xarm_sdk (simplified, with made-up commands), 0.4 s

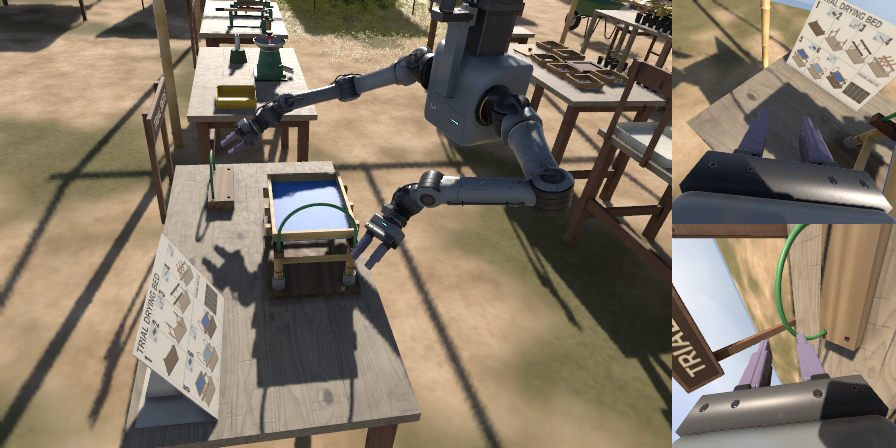R 742 -444 227, 81 -9 -58, -57 8 -81, 36. L 564 390 271, 76 27 -59, 34 -94 0, 42. Base. Camera 1061 1250 1079, -35 -74 -58, -92 39 6
right.set_servo_cartesian([742.3, -444.2, 226.6, -125.4, 0.8, -97.1])
right.set_gripper_position(326)
left.set_servo_cartesian([563.9, 390.4, 271.4, -179.9, -53.8, 19.6])
left.set_gripper_position(384)
base.move(0.0, 0.0, 0.0)

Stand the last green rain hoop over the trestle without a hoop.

right.set_servo_cartesian([748.6, -485.7, 218.3, -125.7, 0.1, -102.4])
left.set_servo_cartesian([564.2, 390.4, 271.6, -179.9, -53.8, 19.6])
